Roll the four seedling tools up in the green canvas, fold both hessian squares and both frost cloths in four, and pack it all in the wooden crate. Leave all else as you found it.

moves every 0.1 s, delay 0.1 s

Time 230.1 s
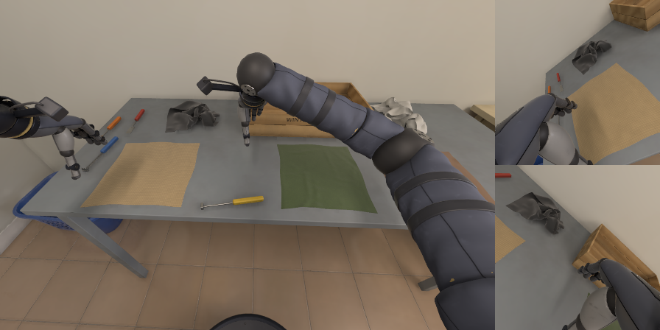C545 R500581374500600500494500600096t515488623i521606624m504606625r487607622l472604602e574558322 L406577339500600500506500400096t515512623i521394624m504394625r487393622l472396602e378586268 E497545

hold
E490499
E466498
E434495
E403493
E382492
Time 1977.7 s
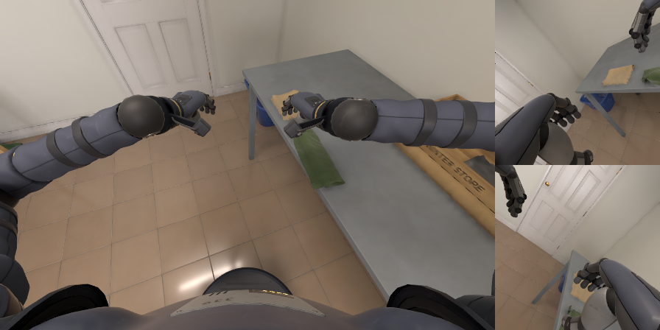C555 R532593357490594533472466590054t515512624i521581625m504582625r487582622l472584609e622544294 L472593358511594532470534411055t515488624i521418625m504419625r487418622l472416610e386574294 E500555

L501500500 B490499529
B493499522
L502500501 B495499514
R502500500500501500500 L502500501500501500500 B498499507
B499499499
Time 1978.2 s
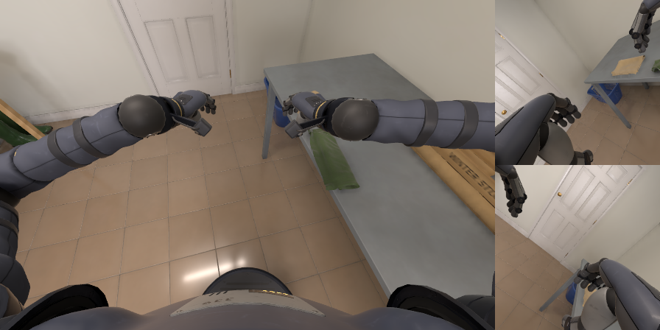C555 R532593357490594533472466590054t515512624i521581625m504582625r487582622l472584609e621544295 L472593358511594532470534411055t515488624i521418625m504419625r487418622l472416610e386574292 E500555

B499499493
B498499485
R500500500 B497499478
B496499471
R501500499 B495499465
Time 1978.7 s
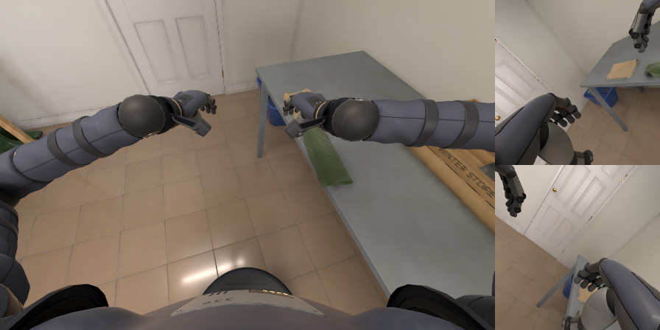C555 R533593357491594533473466590054t515512624i521581625m504582625r487582622l472584609e620544296 L472593358512594532469534411055t515488624i521418625m504419625r487418622l472416610e385574290 E500555

L501500500 B494499458
B493499452
B493500446
L501499499 B492500441
R501500500 B491500437
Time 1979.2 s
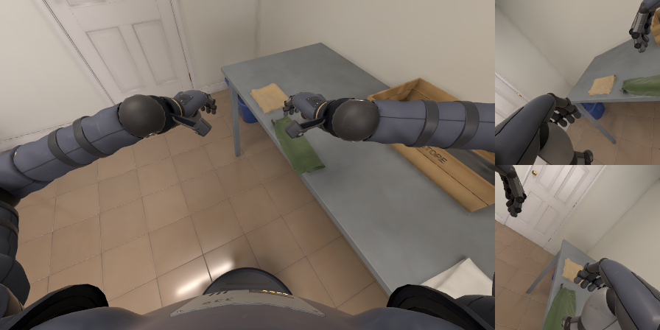C555 R533593357491594533473466590054t515512624i521581625m504582625r487582622l472584609e621544294 L472593358511594532469534411055t515488624i521418625m504419625r487418622l472416610e386574292 E500555

L501500500 B490500432
B489500427
B489500423
B489500419
B488500417
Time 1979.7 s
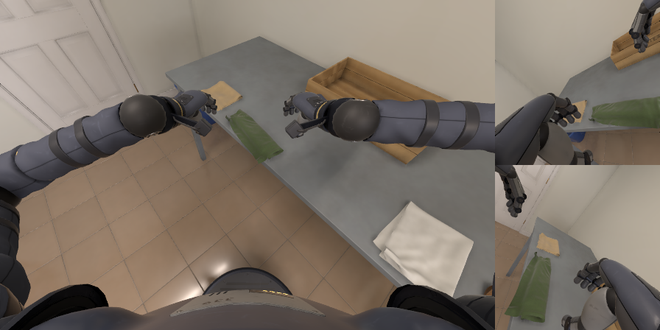C555 R533593357491594533473466590054t515512624i521581625m504582625r487582622l472584609e621544294 L473593358511594532469534411055t515488624i521418625m504419625r487418622l472416610e386574292 E500555

R501500499 B487500415
L500499499 B487500412
R500499499 B487500411
B487500411
L500500500 B488500412
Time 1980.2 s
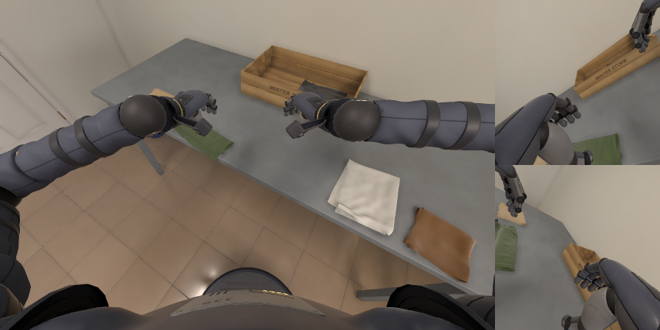C555 R533593357490594533473466590054t515512624i521581625m504582625r487582622l472584609e621544294 L473593358511594532469534411055t515488624i521418625m504419625r487418622l472416610e386574292 E500555

B488500412
B487500414
B487500416
B488500418
B489500421
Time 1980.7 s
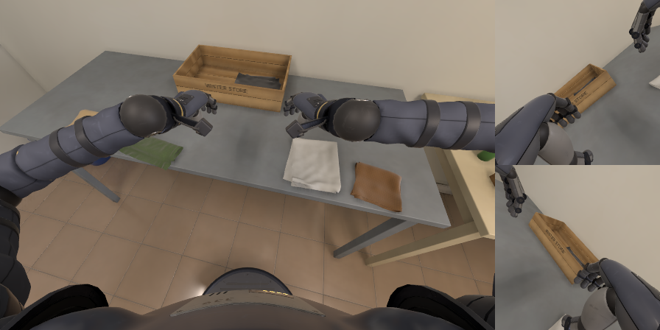C555 R533593357490594533473466590054t515512624i521581625m504582625r487582622l472584609e621544294 L473593358511594532469534411055t515488624i521418625m504419625r487418622l472416610e386574292 E500555

B489500425
B490500430
B490500435
R499500500 B491500441
B492500446
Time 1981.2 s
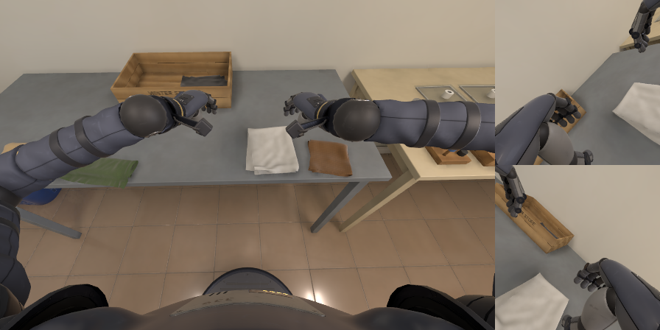C555 R533593357490594533473466590054t515512624i521581625m504582625r487582622l472584609e619544297 L473593358511594532469534411055t515488624i521418625m504419625r487418622l472416610e384574290 E500555

R499500500 L499500500 B493500452
B493500458
B494500465
L499500499 B496500472
R499500500 B497500480
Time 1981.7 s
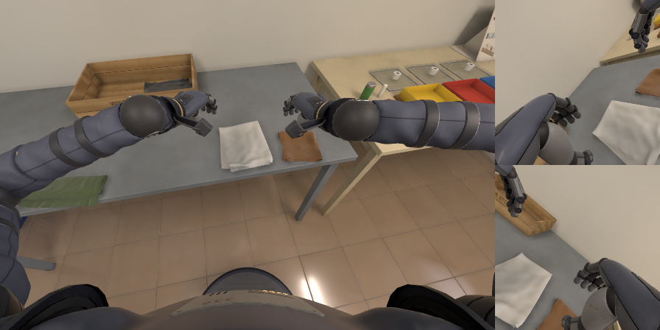C555 R533593357490594533473466590054t515512624i521581625m504582625r487582622l472584609e621544295 L473593358511594532469534411055t515488624i521418625m504419625r487418622l472416610e385574292 E500555

L499500501 B497499488
R498500501 L498500500 B498499494
hold
hold
hold
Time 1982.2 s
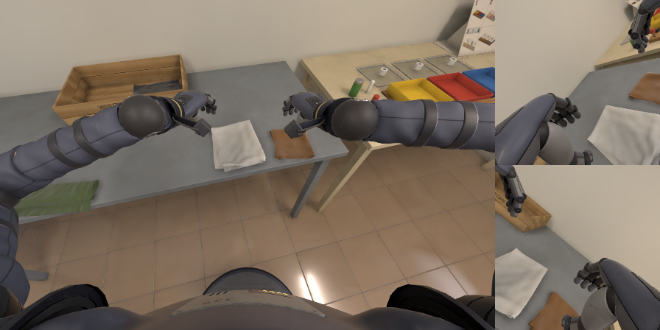C555 R532593357491594533473466590054t515512624i521581625m504582625r487582622l472584609e621544295 L472593358511594532469534411055t515488624i521418625m504419625r487418622l472416610e385574292 E500555

R501503501500499500500 L507510504497498501500 B500500500
R503506500 L514520507494497502500
R506511501500498500500 L521530511490495502500
R506514500500497500500 L525538514488494503500
R507516499501497500500 L527541514487494504500
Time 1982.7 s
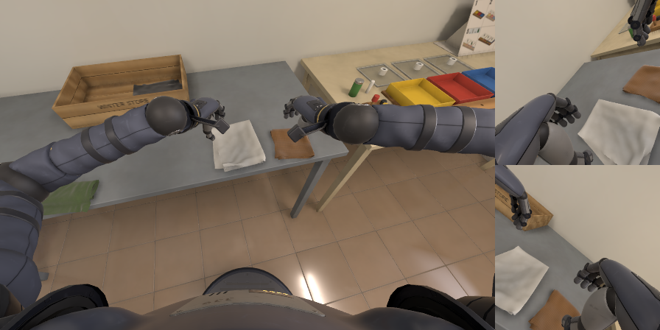C555 R534597357490594532470466589054t515512624i521581625m504582625r487582622l472584609e622547293 L480606362506598519474520405055t515488624i521418625m504419625r487418622l472416610e397580300 E500555

R508517498501497500500 L526541513488493503500
R508519497501496500500 L523540512489494503500e535510516
R508520496501496501500 L520538511490495503500
R509522495501497501500 L515533509491496502500
R510522494502497501500 L511531505492497501500
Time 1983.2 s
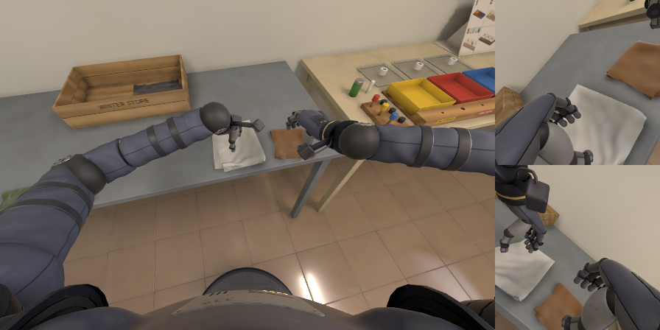C555 R539608355487593533465464586054t515512624i521581625m504582625r487582622l472584609e626553287 L492628368500600498484498401055t515488624i521418625m504419625r487418622l472416610e416586308 E500555

R510523491503497502500 L506527503494498501500
R511524489504497502500e509512483 L502523502496500501500
R511522488505497503500 L500519501498500501500
R510519488505497503500 L499515500499500500500
R508514489504497502500 L500511500
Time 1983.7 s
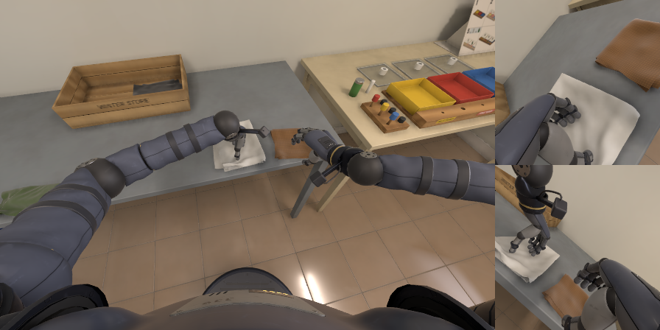C555 R544620350481590540461456581054t515512624i521581625m504582625r487582622l472584609e631560277 L494640369499599490486490402055t515488624i521418625m504419625r487418622l472416610e421590308 E500555

R506509491503498501500 L499507500
R504507493502499501500 L500504496
R503507494502499501500 L501503492m500499500
R502506494502499501500 L503503487m500499500
R502505495502500501500 L504503481e497501498
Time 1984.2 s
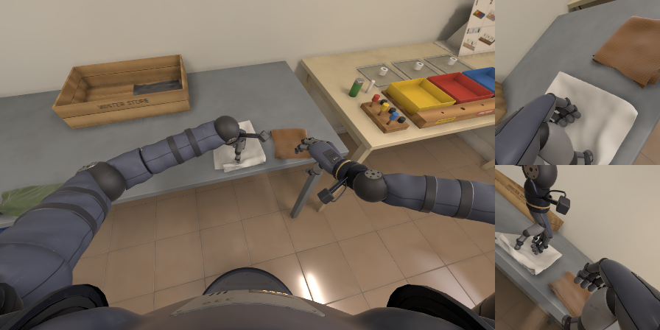C555 R547625346478587544460451578054t515512624i521581625m504582625r487582622l472584609e633563272 L495641366499600491485491401055t515488624i521417625m504418625r487418622l472416610e420592307 E500555

R501504495502500501500 L504503478
R501505495 L504503478i500502501
R501505495501499501500 L505503479m501501501
R501505496502499502500 L504503482
R500505496 L502502487
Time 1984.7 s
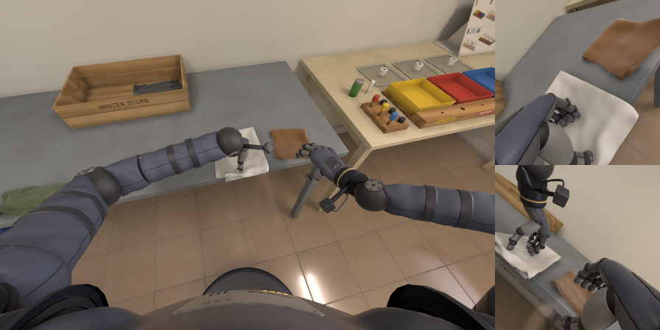C555 R547627344476585546460448575054t515512624i521581625m504582625r487582622l472584609e634565269 L497641356499600491486491401056t515488624i521417626m504417625r487418622l472416610e419594305 E500555

R499506496502500501500t500499500i500501500l501501500 L501499493i500502500m500502500
R496507496503499501500 L500492497
R493508495502498501500m500501500r500501500 L500485498501500500500
R491507495502499501500 L499487497503500500500
R490506495502499501500 L498494494505500499500i500499500m500499500r500499500l500499500
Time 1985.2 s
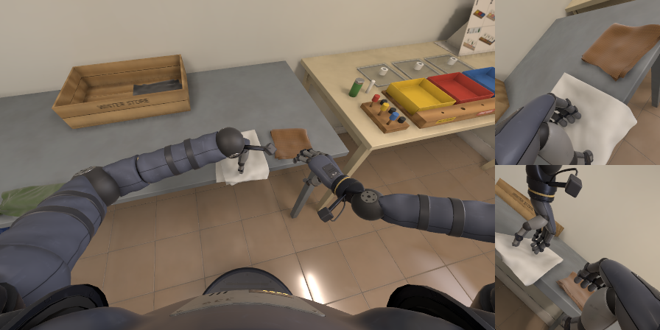C555 R545631341473583549460444573055t515511624i521582625m503582625r487583622l473585609e633568269 L497637354499600492486492401054t515488624i521419626m504419626r487418622l472416610e418593305 E500555

R488505495502499501500 L496498489508500499500
R486505496502499501500t500499500i500501500l500501500 L494499484511501498500t500501500
R485505495502500501500 L492499479515501498500
R484504495502500501500 L491499475517501497500i500499500m500499500e480508481
R485504496 L491500474517501497500
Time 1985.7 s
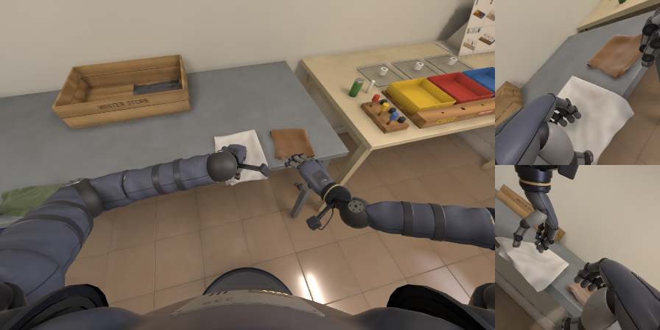C555 R537634338471580552461440570057t515511624i521583625m503582625r487583622l473586609e629575272 L494636345503599517485517403056t515489624i521418626m504418626r487417622l472415610e409597297 E500555

R485504497501499501500m501501500r500501500e492508510 L492501474517501497500r500499500
R485503497501499501500e492507510 L492501474517501497500
R486502497 L491501475517501497500
R487502497 L492502477516501497500
R488502497501500500500 L493502479514500498500t500501501l500499500
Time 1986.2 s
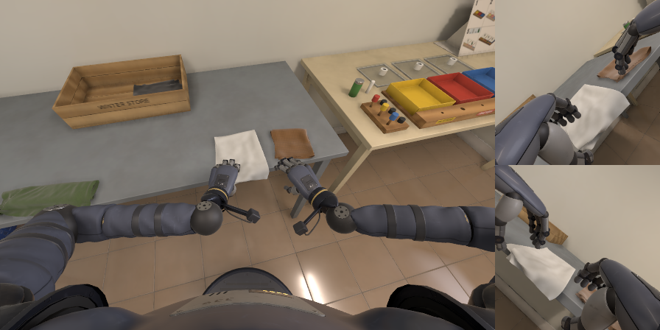C555 R529635337470579553461439569057t515511624i521583625m504583625r487584622l473586609e625580277 L489636332509588547485548414056t515489624i521417626m504417625r487417622l472415610e400603283 E500555

R491501498 L495502483511500499500t500501501e493506486
R494501499 L496502489508500499500t500501500e495502492
R497500500 L498501495e497501496
R499500500
hold
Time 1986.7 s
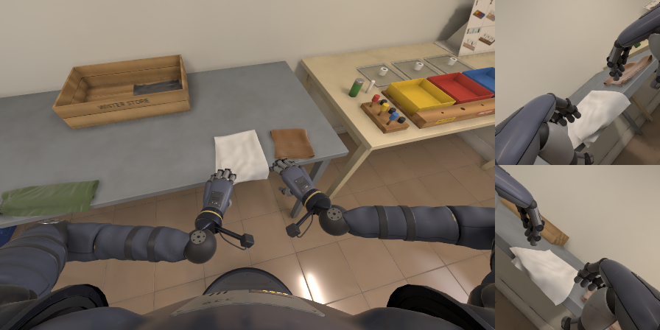C555 R526636336470579553461439568057t515511624i521583625m504583625r487584622l473586609e623582278 L488636327510581558486559420058t515490624i521417626m504417625r487416622l472414610e398604279 E500555

hold
R493505504501499501500 L503505505501501500500
R486511508501498501500t500499500i500501500 L505510511503502499500i500499500m500499500r501499500
R482516511502497501500 L506514517504502499500
R480518514503496502500t500499500m500501500r500501500l500501500e482515513 L506516520505502499500t500501500i500498500m500499500r500499500l500499500
R483517515503497502500 L504516520505502499500
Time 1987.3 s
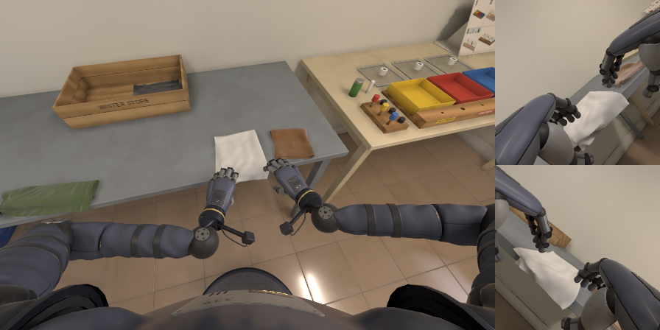C555 R520640339467577554460437566058t515510624i521584625m504583625r487584622l473586609e619587281 L490639332512579561485562423058t515490624i521417626m504417625r488416622l472414610e399605279 E500555

R487514516503498502500t500497500i500503500m500503500r500503500l500502500 L501514519505501499500t500503500i500497500m500497500r500497500l500497500
R492512517505498503500l500502500 L499511518507501498500
R495510517506499504500t500497500i500503500m500503500r500503500 L497510517507501498500i500498500m500497500r500497500e503500503
R496507517505500504500l500501500 L495508516505500499500e502499505
R497504516 L495504516504499499500e502499504
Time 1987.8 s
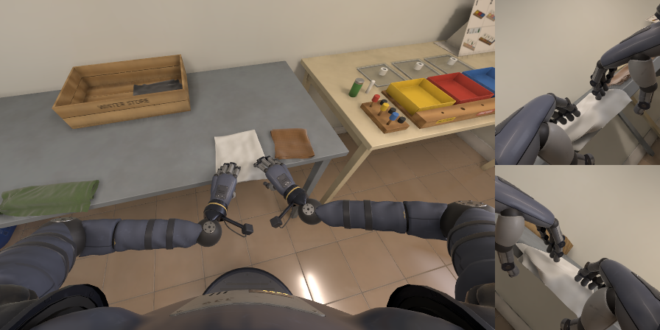C555 R514647349461571559460429559064t515507624i521587625m504586625r487587622l472589609e611594285 L490647343515571569484571431064t515493624i521414626m504413625r488413622l472411609e402606281 E500555

R497500513502500501500 L496500513
R498496510t500501500i500499500r500496500l500497500 L497496510t500497500i500502500m500503500r500504500l501503500
R499493504t500506500i499496500m500498500r500493500l500494500 L498494504
R501490499t500504500m500497500r500497500l500499500 L499491499t500495500i500503500m500505500r500505500l500504500
R502489495t500503500i500496500m500495500r500498500l500499500 L500490498i500503500
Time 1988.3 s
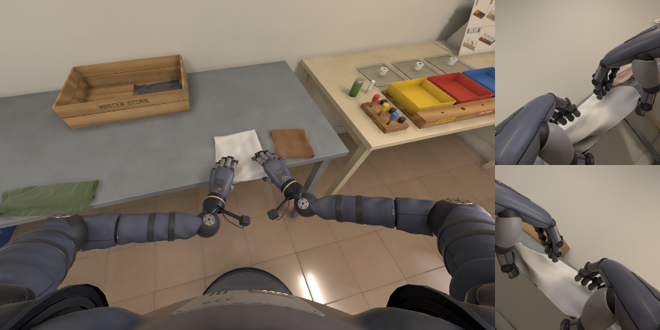C555 R512646355459568561462427556061t515510624i521585625m504586625r487583622l473585609e609595287 L488646349516568571486573433061t515491624i521415626m504415625r488416622l473414609e402605282 E500555

R502490494t500506500i500496500m500498500r500496500l500496500 L500490498t500496500m500504500r500504500l500504500
R502490495t500503500m500497500r500497500l500498500e506492501 L499490498t500497500i500503500m500503500
R502490497t500502500m500499500r500495500l500495500 L499490499t500496500i500504500m500505500r500505500l500504500
R501490499t501508500i500495500m500496500r500496500l500495500 L500490500t500496500i500504500r500503500
R501491500t500504500m500495500r500495500l500496500 L499491500t500498500i500501500m500501500r500505500l500504500
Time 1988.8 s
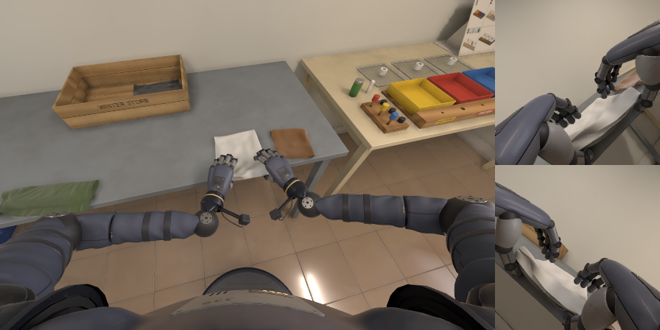C555 R513641353459568561462426556052t515514624i521580625m504582625r487579622l472582610e611592287 L488641348515568571486573433051t515486624i521419626m504421626r488421622l473419609e400604282 E500555

R500493502499500499500t500504500i500495500m500495500l500497500 L498494502t500492499i500504499m500502499r500505500l500505500
R499496505t499503500i500495500m500495500r500495500l500496500 L498497505499500500500t500492499i500505499m500503499
R499498505499500499500t500504500i500495500m500495500 L498499506498500500500i500504499r500503500l500503500
R500500504t500504500i500495500m500495500r500495500l500496500 L497499507499500501500
R500502503499500500500t500504500i500495500m499495500r500496500l500496500 L497500508500500501500t499490499
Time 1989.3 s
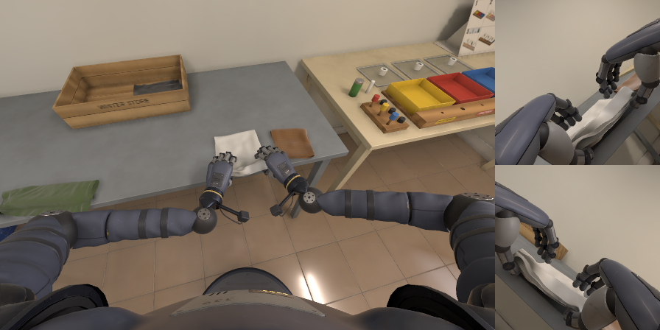C555 R513638355460569560461428557036t515521624i521572625m505574625r487571622l472574609e612590288 L487638349516570569485571431045t517486624i521426625m504426625r488428622l473426609e399602283 E500555

R500503503498500500500t500504500i500495500m499495500r500495500l500495500 L497502508r500501500l500501500
R500503503t500504500i500495500m500495500r500496500l500495500 L497504508500500500500e500497504
R501504502t500505500i500495500m500495500r500495500l500495500 L496505508
R501505502500500499500t500505500i500495500m500495500r500495500l500495500 L496505508m500501500
R501504502t500505500i500495500m500495500r500495500l500494500 L497506507
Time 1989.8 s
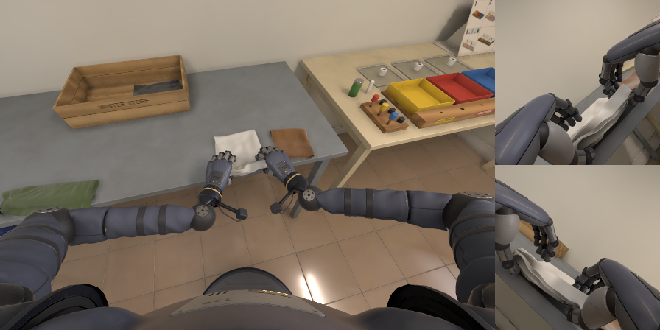C555 R513639355460570559461429558023t515527625i521564625m504566625r487565622l472567610e612590289 L487638350516572568485570430045t519486624i521426625m504426625r488429622l473427609e398601285 E500555

R501503500t500505500i500495500m500495500r500496500l500495500 L497506506502499501500i500501500
R501504499t500505500i500495500m500495500r500495500l500494500 L497506505t496490499l500501500
R501504500t500506500i500495500m500495500 L497506505r500501500
R501503500t500506500i500494500m500495500r500494500l500494500 L497505504t496491499i500501500m500501500l500501500
R501502500t500506500i500494500m500495500r500494500l501494500 L497505504r500501500
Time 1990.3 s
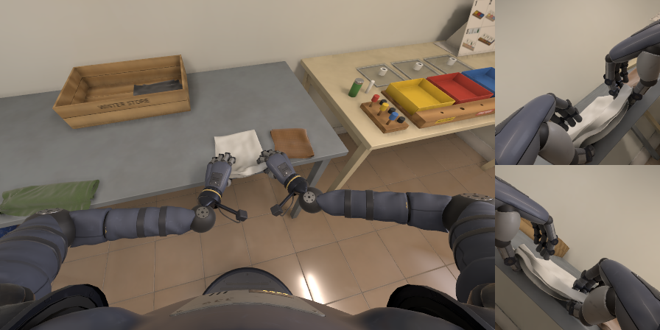C555 R514641355461570559461429558007t515535625i521557626m504558626r487557622l472558610e612591288 L486640349516572568485570430041t520482624i521427625m504427625r488429622l473427609e398601284 E500555

R500502500t500506499i500493499m500494499r500494500l501494500 L497504504r500501500l500501500
R500502500t500503499i500491498m500494499r500494500l500494499 Li500501500m500501500
Ri500495498m500494499 Lt495493499r500501500l500501500
Rm500493499r500497499l500498500
Rt500506498i499493498m501498499 Lm500501500l500501500
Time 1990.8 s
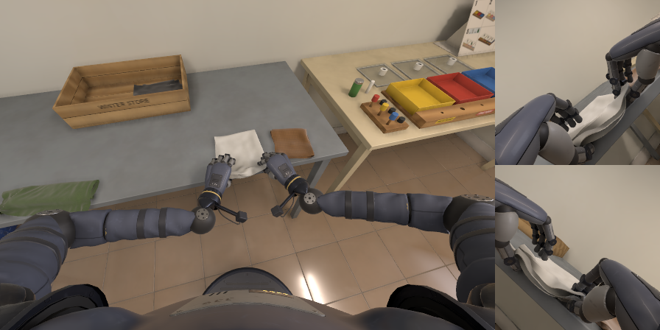C555 R514640354461570559461429558003t515535625i522553626m503552626r487549622l472549609e612591288 L486640349516571568485570430037t521480624i521428625m504428624r488431622l473429609e398602283 E500555

Rt501515496i499490497m501497498
Rt502523492i499486495m501495497 Li500501500r500501500
Rt502526490i498485494m500493496
Ll500501500
hold
R500502501 Lt495493499m500501500
Ri501483494
hold
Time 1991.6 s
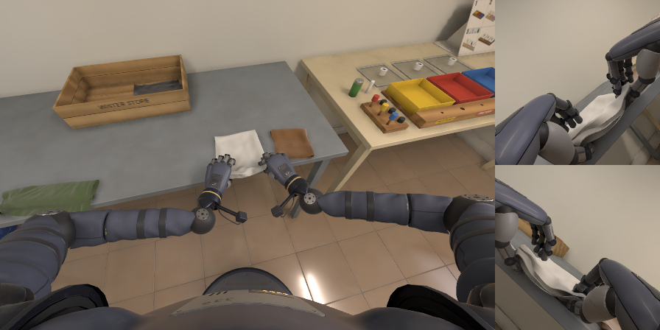C555 R514641354461570559461429558002t514536625i519554626m503552626r487548622l472549609e612591288 L486640349516571568485570430035t520480624i521429625m504430624r488432622l472430609e398602283 E500555

hold
hold
R499503500499500500500
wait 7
L498502505
L499502504
L501501502
L503499500t495495500m500499500r500499500l500499500
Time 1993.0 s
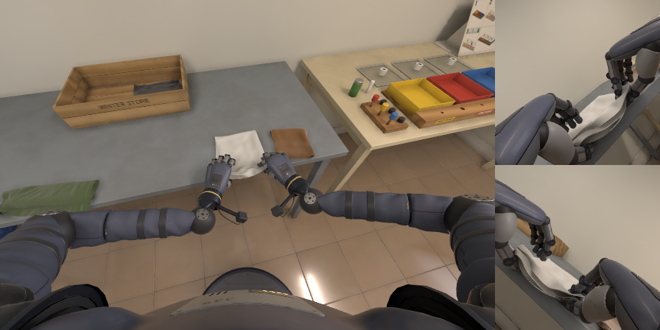C555 R514640354461570559461429559002t516535625i524551626m503552626r487548622l472549609e612591288 L486640348516571568485570430035t520480624i521429625m504430624r488432622l472430609e398602283 E500555

L504497499t496499501i500497501m500496501r500495500l500495500
L503496499t497503501i500496501m500495501r500493500l500493500
L502496499r500494500l500494500
L501495500i500498500
L500494501
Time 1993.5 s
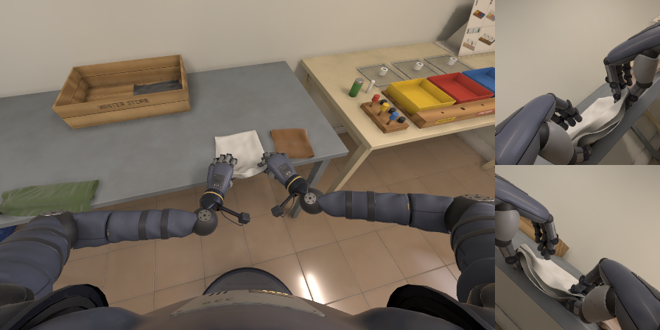C555 R515640354461570559461429559002t516535625i524551626m503552626r487548622l472549609e612590287 L488639347515571569485571431040t515481625i521426626m504425625r488425622l472423609e399603283 E500555

L499496502
L499499503
L499500505
L498500506t500499500i500501500r500501500
L498500508
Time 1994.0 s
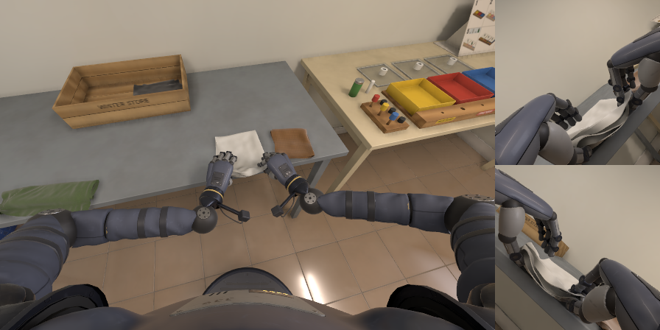C555 R515640354461570559461429559002t516535625i524551626m503552626r487548622l472549609e612590287 L488637349515571569485571431042t515482625i521425625m504425625r488424622l472422609e399602284 E500555

L498500508e500495505
L498500507
L498500505
L499500503
hold
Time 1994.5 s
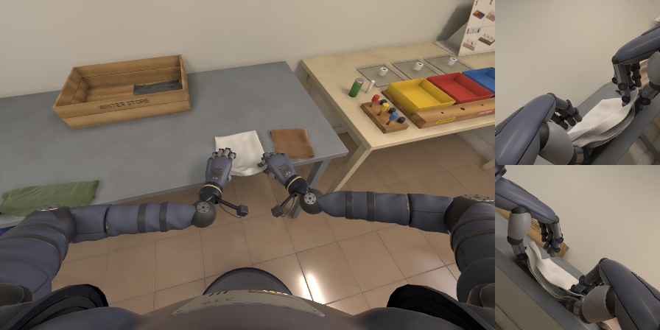C555 R515641354461570559461429559002t516535625i524551626m503552626r487548622l472549609e612590287 L487637352515571569485571431041t515481625i521426625m504425625r488425622l472422609e399600285 E500555

hold
hold
L499501503t500499500i500501500m500502500r500501500l500502500
L499502505t500496500i500503500m500504500r500503500l500503500
L498502505t500494499m500501500r500506500l500506500
L498502504t500496500i500503500m500503500r500503500l500502500
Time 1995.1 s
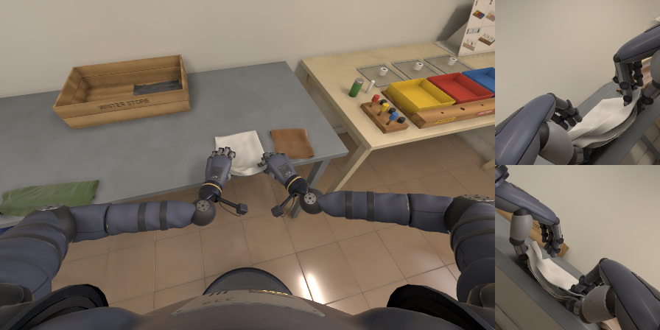C555 R515641354461570559461429559002t516535625i524551626m503552626r487548622l472549609e612590287 L486637353515571569485571431038t515480625i521427625m504427625r488426622l472424609e399600285 E500555

L499502502t500496500m500501500r500505500l500505500
L500502500t501491498i500505499m500503499r500504500l500505500
L500502499t500497500i500505500m500505500
L499502498t500497500i500504500r500504500l500504500
L499502497t499499501i500504501m500504501
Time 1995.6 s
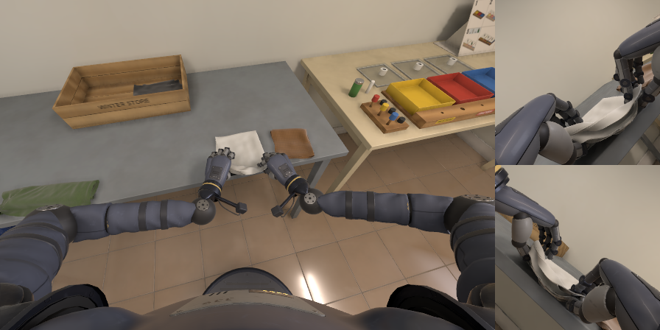C555 R515641354461570559461429559002t516535625i524551626m503552626r487548622l472549609e612590287 L486638354515571569485571431023t516471624i521434625m505432625r488434622l472432610e399600285 E500555

L499502498t499497500i500505500m499505500r500505500l500505500
L499502498t500496500i500505500m499505500
L499502498t500497499i500503499m500502499r500505500l500505500
L500502498t501490498i500505499m500502499r500505500l500505500
L500502499t500496500i500505500m500505500r500504500
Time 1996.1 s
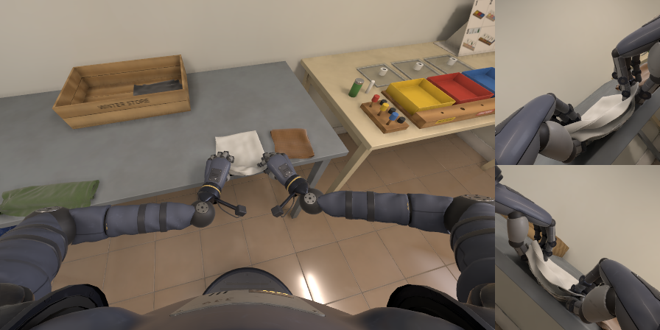C555 R515641354461570559461429559002t516535625i524551626m503552626r487548622l472549609e612590287 L485639353515571569485571431013t515467624i521440625m504438625r488441622l472439610e398601284 E500555

L500502499m500504501
L499502499t499499501i500504500m500504500r500505500l500505500
L499501499t500497500i500505500m500505500r500505500l500506500
L500501499t500496500i500505500m500505500r500505500l501506500
Lt500495500i500506499m500505500r500506500l501506499
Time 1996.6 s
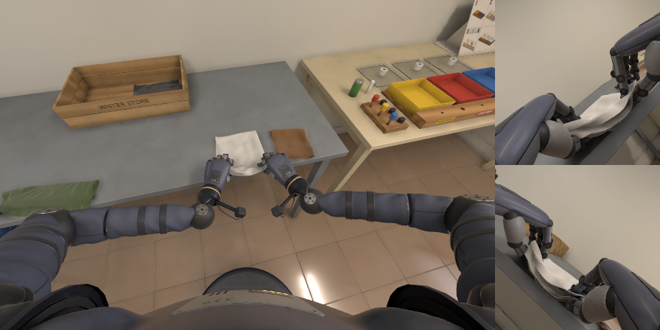C555 R515641354461570559461429559002t516535625i524551626m503552626r487548622l472549609e612590287 L485640352515571569485571431003t515463625i521445626m504445626r488448622l472446610e398601284 E500555

Lt500493499i500507498m500506499
Lt500497499i500507498m500507499l500502500
Lt500492498i500505499m501502499
Lt500483495i499508497m501504498
Lt501475491i498512495m501505496
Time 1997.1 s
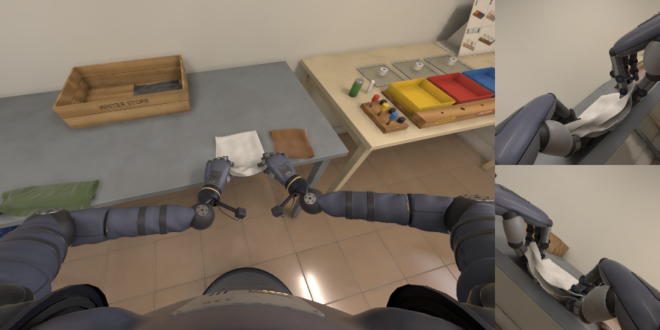C555 R515641354461570559461429559002t516535625i524551626m503552626r487548622l472549609e612590287 L485640351515571569485571431001t516464626i522447626m504448626r488452622l472451609e398601284 E500555

Lt501473490i498514494m500507496
hold
Lt502475490
R500502501 L499499501
R500498501 L499496501
R499493502499500499500 L500492500499500500500
R499487503499500499500 L500488500
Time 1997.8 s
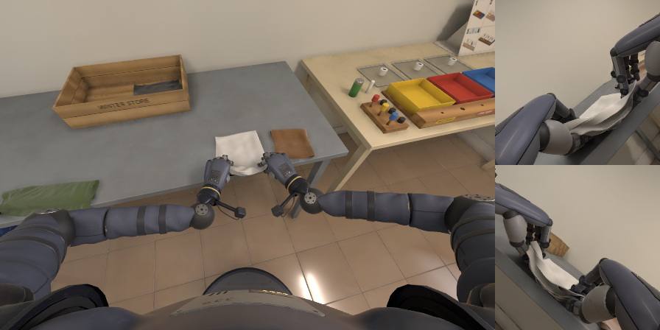C555 R515640354461571559461429559002t516534626i524551626m503552626r487548622l472549609e612590287 L485640352515571569485571431000t515462625i520446626m503448626r487452622l472451609e398601284 E500555

R500484503499500499500 L499486500498500501500
R500484503e503488506 L499486499e496492505
R500486503499500500500 L499487499499500500500e497493505
R500490503499500499500 L500490500499500500500
R500493501 L500494500
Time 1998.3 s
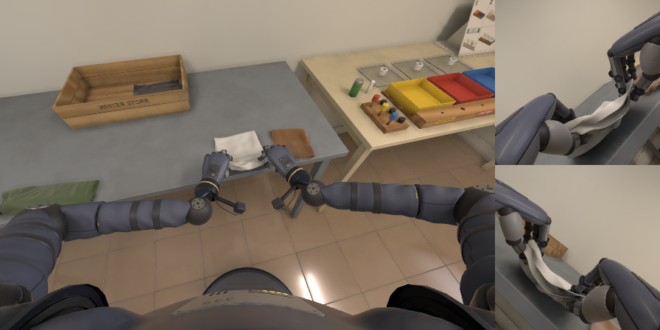C555 R515632356462573557460431561002t516534626i524551626m503552626r487548622l472549609e614584290 L485632351515573567485569429000t515462625i520446626m503448626r487452622l472451609e396597285 E500555

R500496501 L500497500
L500499500
hold
hold
R499495503499500500500 L499495503499500500500
